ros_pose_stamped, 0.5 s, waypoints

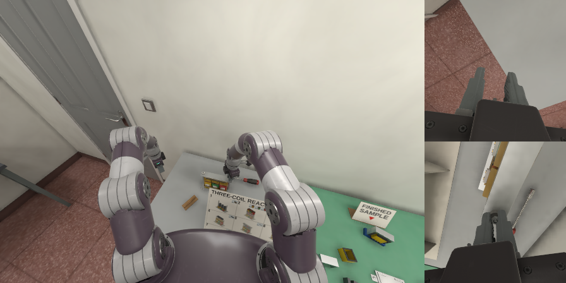R 465 -72 160, 0 0 -100, 93 36 0, 9. L 494 352 171, 0 0 -100, -82 -57 0, 31. Base. Camera 24 7 905, 70 4 -71, 6 -100 0
right_pose: {position: {x: 0.4646, y: -0.0724, z: 0.1596}, orientation: {x: 0.567, y: 0.824, z: 0.001, w: 0.001}}
right_gripper: {position: 0.0091}
left_pose: {position: {x: 0.4941, y: 0.3524, z: 0.1706}, orientation: {x: -0.885, y: 0.465, z: 0.000, w: 0.000}}
left_gripper: {position: 0.0307}
base: {forward: 0.0000, left: 0.0000, turn_left: 0.000}

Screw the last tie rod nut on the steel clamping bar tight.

right_pose: {position: {x: 0.4650, y: -0.0726, z: 0.1598}, orientation: {x: 0.911, y: 0.413, z: 0.001, w: 0.001}}
right_gripper: {position: 0.0001}
base: {forward: -0.0003, left: -0.0001, turn_left: 0.000}
